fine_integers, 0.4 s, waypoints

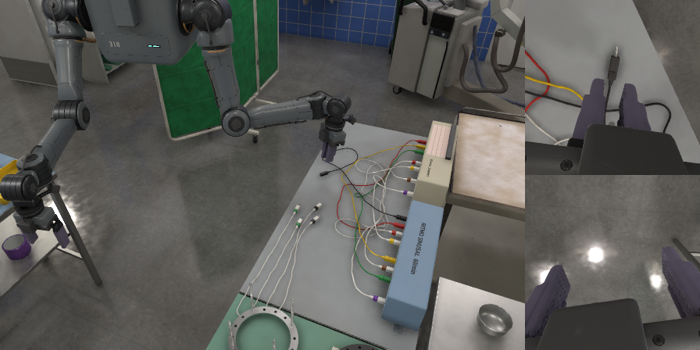R 585 -149 101, 0 0 -100, 0 -100 0, 94. L 42 627 85, 8 -11 -99, -81 -58 0, 18. Base. Camera 1233 644 996, -75 -16 -65, -19 98 -3
58476,-14890,10058,31414,-3,-2,9400,4153,62725,8527,27367,-14084,1877,1826,0,0,0

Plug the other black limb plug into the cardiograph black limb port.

58479,-14862,10063,31417,-9,-1,9400,4266,62569,1885,27395,-13958,1893,1826,-13,-49,1
